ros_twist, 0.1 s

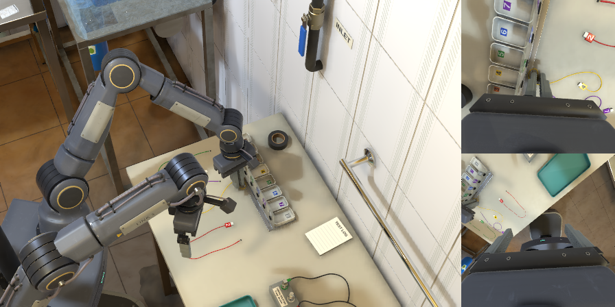R 440 69 302, 0 0 -100, 0 -100 0, 110. L 483 389 22, 12 -13 -98, -70 -71 0, 6. Camera 690 -678 1711, -12 56 -82, 98 19 -1

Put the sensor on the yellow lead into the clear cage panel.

right_twist: {linear: {x: 0.000, y: 0.000, z: 0.000}, angular: {x: 0.00, y: 0.00, z: 0.00}}
right_gripper: {position: 0.110}
left_twist: {linear: {x: -0.001, y: 0.001, z: -0.015}, angular: {x: 0.00, y: 0.00, z: 0.03}}
left_gripper: {position: 0.008}
